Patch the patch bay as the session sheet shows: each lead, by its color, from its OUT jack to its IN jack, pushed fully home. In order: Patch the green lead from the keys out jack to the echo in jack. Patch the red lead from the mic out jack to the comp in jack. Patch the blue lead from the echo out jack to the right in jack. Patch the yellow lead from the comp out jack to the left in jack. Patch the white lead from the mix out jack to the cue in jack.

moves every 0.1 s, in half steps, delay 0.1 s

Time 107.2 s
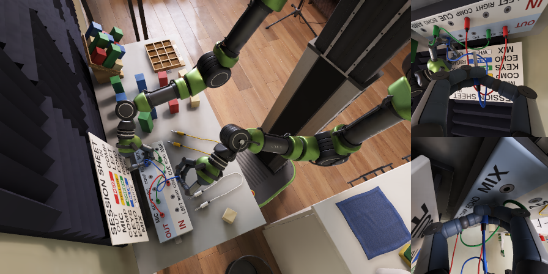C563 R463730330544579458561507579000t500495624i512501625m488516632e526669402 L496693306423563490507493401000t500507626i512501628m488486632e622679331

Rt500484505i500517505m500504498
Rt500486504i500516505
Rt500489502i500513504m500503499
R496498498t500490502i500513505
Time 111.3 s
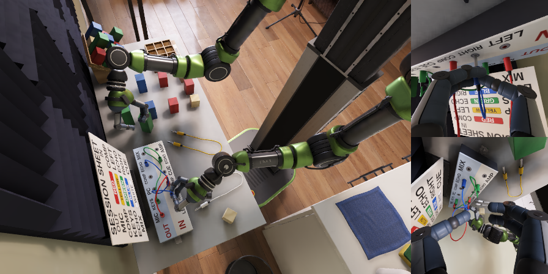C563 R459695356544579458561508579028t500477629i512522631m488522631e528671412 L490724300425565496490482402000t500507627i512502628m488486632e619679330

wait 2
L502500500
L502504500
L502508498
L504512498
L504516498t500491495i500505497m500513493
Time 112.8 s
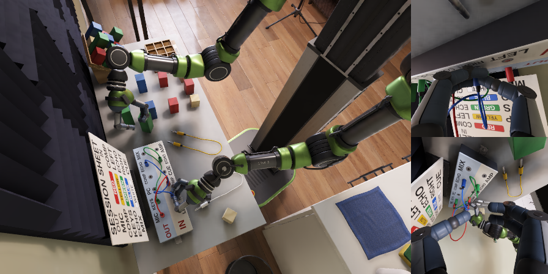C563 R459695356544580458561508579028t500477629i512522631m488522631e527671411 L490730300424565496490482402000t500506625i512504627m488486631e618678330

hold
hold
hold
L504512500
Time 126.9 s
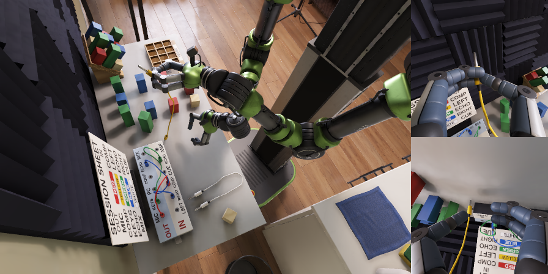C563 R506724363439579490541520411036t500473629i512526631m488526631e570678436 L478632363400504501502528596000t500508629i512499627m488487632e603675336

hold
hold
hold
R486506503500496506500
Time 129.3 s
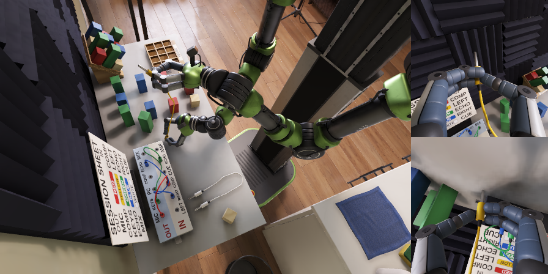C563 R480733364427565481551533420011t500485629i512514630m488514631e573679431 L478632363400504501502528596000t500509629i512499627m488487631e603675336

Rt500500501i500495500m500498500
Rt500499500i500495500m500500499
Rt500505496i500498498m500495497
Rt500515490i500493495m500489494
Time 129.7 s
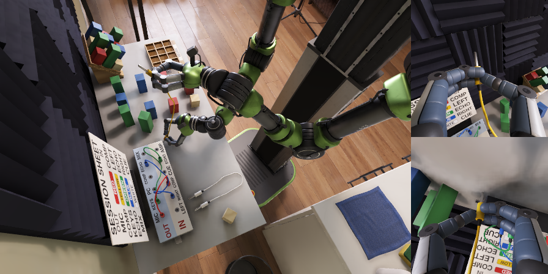C563 R480733364427565481551533420007t500486630i512508631m488512631e573679431 L478632363400504501502528596000t500509629i512499627m488487631e603675336

Rt500521484i500488491m500484491
Rt500520485i500488492m500481489
Rt500516488i500492497m500478486
Rt500510495i500495499m500478486
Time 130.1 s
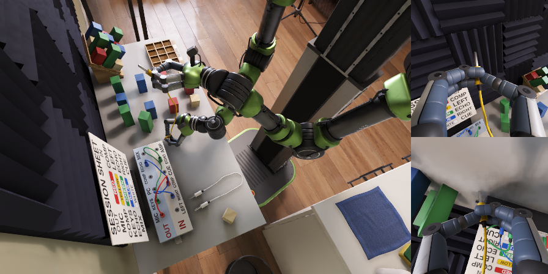C563 R480733364427565481551533420000t500495624i512501624m488514632e573679431 L478632363400504501502528596000t500509629i512499627m488487631e603675336

Rt500507498i500498500m500480488
Rm500480487
hold
Rt500505498i500500499m500483489
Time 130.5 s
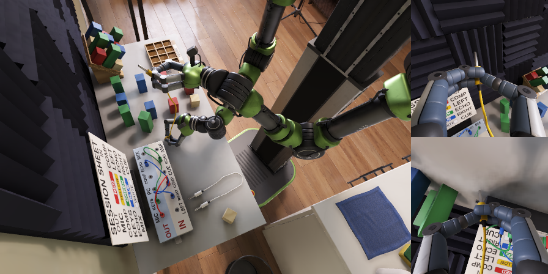C563 R480733364427565481551533420000t500494626i512501626m488514632e573679431 L478632363400504501502528596000t500509629i512499627m488487631e603675336

Rt500503500i500502501m500484490
hold
hold
Rt500506497
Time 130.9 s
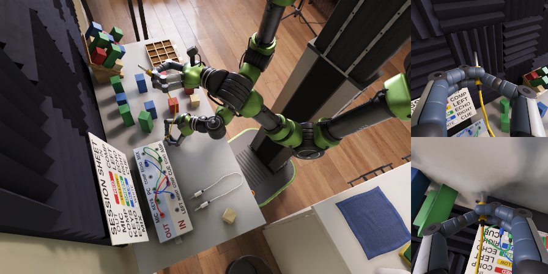C563 R480733364427565481551533420000t500491629i512502627m488513632e573679431 L478632363400504501502528596000t500509629i512499627m488487631e603675336

hold
R502494500 L504502496504498498500
R504486502 L505508488510496493500
R504476502 L507514476517494487500
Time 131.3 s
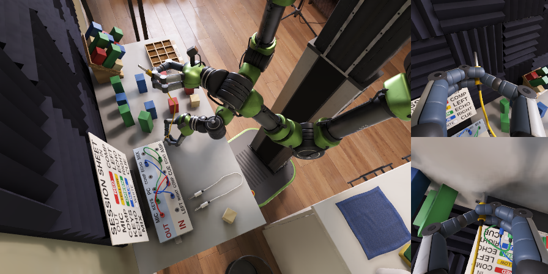C563 R480733364427565481551533420000t500491629i512502627m488513632e573678432 L478633363400504501502527596000t500509629i512499627m488487631e603675335

R504466502 L510522465527492482500
R500456498500498498500 L513528457533490478500
R496448494500496496500 L515534453536488474500
R491442490500492494500 L515534451536486474500
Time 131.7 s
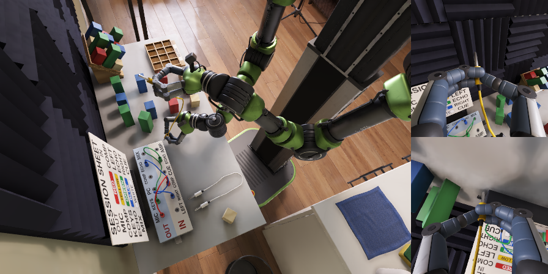C563 R480727364427566480551533421000t500491629i512502627m488513632e574678433 L479637357401515497499512599000t500509629i512499627m488487631e605676334

R485438485500490492500 L515534451536486474500
R481438481499486490500 L513534451536486474500
R479440477497484488500 L515534449536486474500
R478444475497480486500 L515534449536486474500
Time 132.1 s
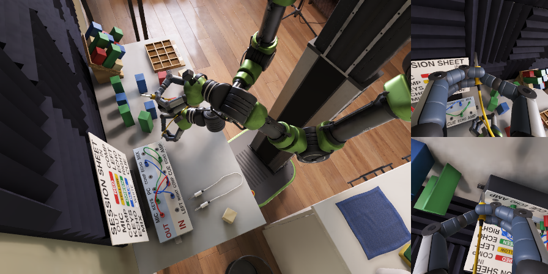C563 R477718361432569476558530424000t500491629i512502627m488513632e575678432 L481643349405531495492492599000t500509629i512499627m488487631e607676332

R476448471497478486500 L515534449536486474500
R476452469497478486500 L515534451536486474500
R476456469497476486500 L515536451536486472500
R474458467497476486500 L515536451536484472500
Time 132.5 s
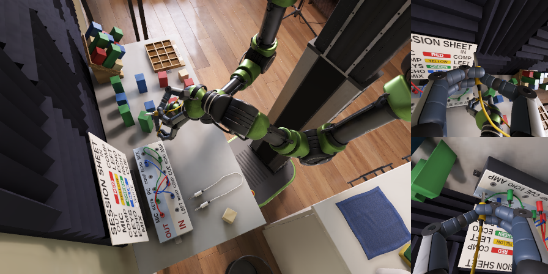C563 R473710356442574467569523431000t500491629i512502627m488513632e573679428 L483649340411546496481473594000t500509629i512499627m488487631e608676330

R474460467497474486500 L515536451536484474500
R474460466495474486500 L515534453536484474500
R476464465495472486500 L517536451536484474500
R478466465495472486500 L517534451536486474500
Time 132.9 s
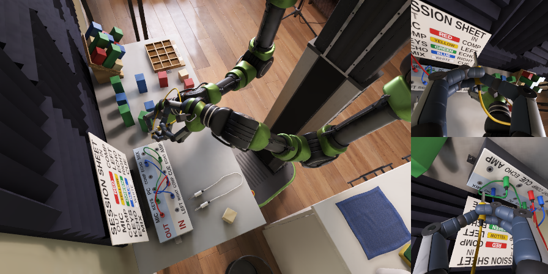C563 R469703351454578458580516442000t500491629i512502627m488513632e569679423 L485656332420560500468458585000t500509629i512499627m488487631e608676328

R478470465495472488500 L517534451536486474500
R480472463493474488500 L515534451536484474500
R482476459493474488500 L515536451536484474500
R483480457493474488500 L515536451536484474500
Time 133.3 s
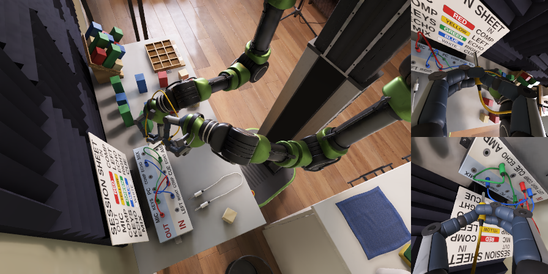C563 R465699344467579449589508455000t500491629i512502627m488513632e563679417 L488662324430571507454447571000t500509629i512499627m488487631e607676325

R485486455493474490500 L517534453536484474500
R489490451493476490500 L517536453536484474500
R493496448496478492500 L517536453536484474500
R497502446496482492500 L517536451536484474500
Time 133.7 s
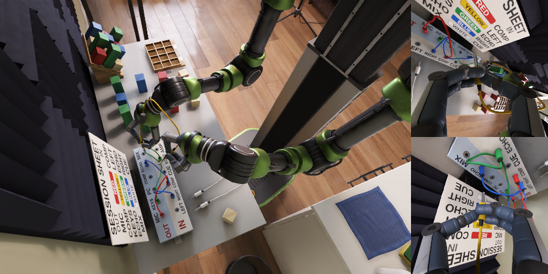C563 R463697336480579442595501468000t500491629i512502627m488513632e556679412 L490669316440578517439442554000t500509629i512499627m488487631e607676322

R503510444496486494500t500506497m500485490 L517536451536484474500
R509516443 L515536453536484474500
R515524447 L515536455536484474500
R517532455500498500500 L515536455537484476500
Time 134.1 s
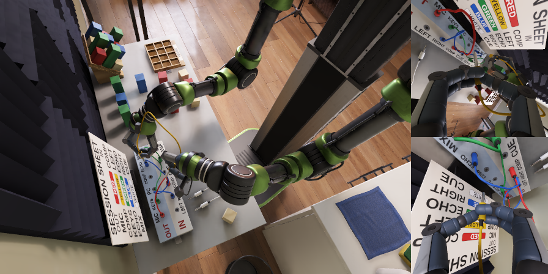C563 R463699327487578439597497475000t500491629i512502627m488513631e552678409 L493675308451582530426442536000t500509629i512499627m488487631e605675319

R518542465 L515536453537484476500
R515546475 L515536455535484476500
R511546485 L512532461531484476500
R510542493 L510530465527486478500
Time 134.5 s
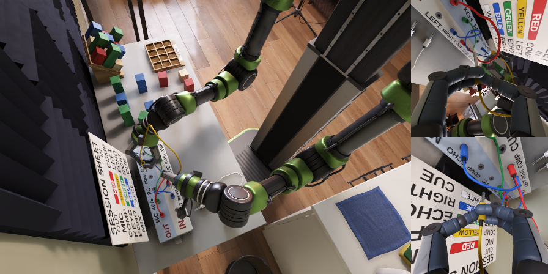C563 R466706321487579440597497476000t500491629i512502627m488513631e553678408 L495681301459580543416448517000t500509629i512499627m488487631e604674315

R508538498 L508528471525488482500
R506536500 L508526471523490485500
R504534500t500510493i500498499m500487494 L508524473523490485500
R504530502 L506522474521490485500
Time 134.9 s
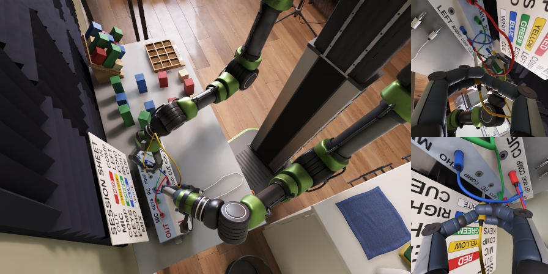C563 R467712320487579439597497476000t500491629i512502627m488513631e554678408 L497686296464578552410456504000t500509629i512499627m488487631e602673312

R502526502 L507520478519490487500
R502522502 L505516482515492489500
R502518502 L505512488511494491500
R502512502 L504508492508496494500
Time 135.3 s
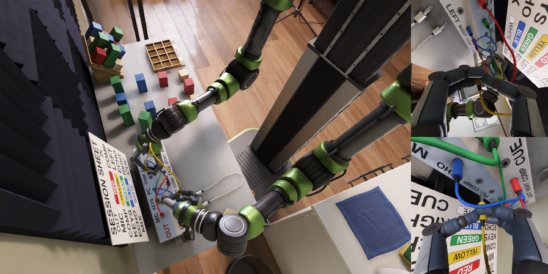C563 R467717320487579439597497476000t500493627i512502626m488514633e554678409 L497690292467574558407463494000t500509629i512499627m488487631e601672310

hold
hold
hold
hold
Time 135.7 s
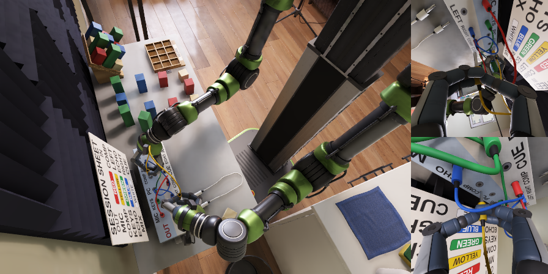C563 R467718320487579439597497476000t500493627i512502626m488514633e554678409 L498691291468573560406465492000t500509629i512499627m488487631e601672309

hold
hold
L502500502502500500500
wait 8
R502502502
R502504502502500502500
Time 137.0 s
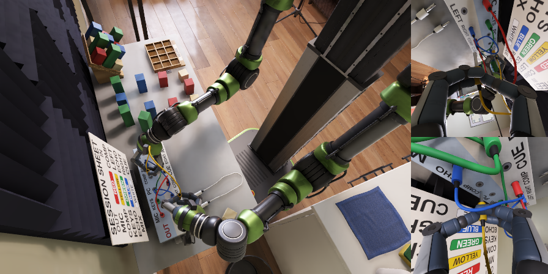C563 R467718320487579439597497476000t500493627i512502626m488514633e554678409 L498691291468573561406466492000t500509629i512499627m488487631e601672309

R502508502504500504500
R502510502504500506500
R502514500
R502514502
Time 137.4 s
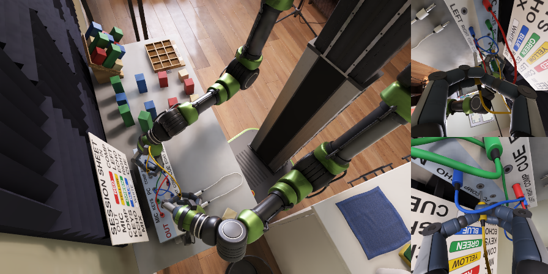C563 R467720320486579441597500476000t500493627i512502626m488514633e555678409 L498691291468573561406466492000t500509629i512499627m488487631e601672309

R502514502
R502512502
R502512502
R502510502
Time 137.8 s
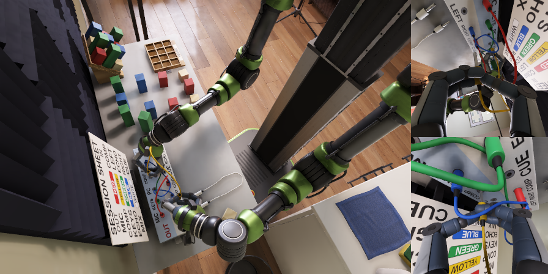C563 R467722320485580441597500476000t500493627i512502626m488514633e555678409 L498691291468573561406466492000t500509629i512499627m488487631e601672309

R502508502t500509495
R502506500t500511493i500497499m500483491
Rt500509495i500499500m500485492
Rt500508495m500486492
